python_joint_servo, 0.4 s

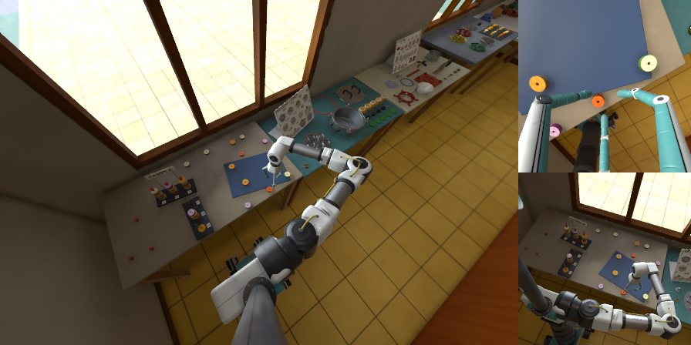R joints 72 83 -83 110 -96 80 0, 393 -388 96, 0 1 -100, -88 -47 0, 57, tips 0 -35 199, 30 17 199, -30 17 199. Torso joints 445. Base. Camera 33 -47 1092, 40 -26 -88, -55 -83 0
arm.servo_j([1.258, 1.440, -1.450, 1.927, -1.678, 1.403, 0.006])
arm.gripper.move(0.057)
arm.move_thumb(0.000, -0.035, 0.199)
arm.move_index(0.030, 0.017, 0.199)
arm.move_middle(-0.030, 0.017, 0.199)
torso.move(0.445)
base.move(0.000, 0.000, 0.000)

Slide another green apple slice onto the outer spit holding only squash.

arm.servo_j([1.194, 1.554, -1.446, 1.724, -1.623, 1.313, -0.302])
